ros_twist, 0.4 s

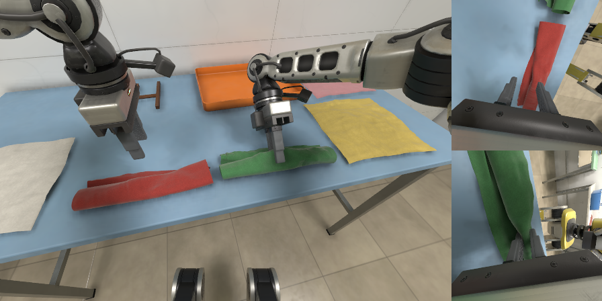R 379 -123 23, -72 -16 -67, -65 -14 74, 15. L 352 169 100, -1 0 -100, -98 -22 1, 41. Base. Head 0 49. Camera 118 0 345, 66 0 -75, 0 -100 0

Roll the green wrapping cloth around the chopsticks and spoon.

right_twist: {linear: {x: -0.005, y: 0.000, z: 0.003}, angular: {x: 0.01, y: 0.01, z: 0.00}}
right_gripper: {position: 0.012}
left_twist: {linear: {x: 0.000, y: 0.000, z: 0.000}, angular: {x: 0.00, y: 0.00, z: 0.00}}
left_gripper: {position: 0.041}
cmd_vel: {linear: {x: 0.000, y: 0.000}, angular: {z: 0.000}}
head: {pan: 0.00, tilt: 0.00}
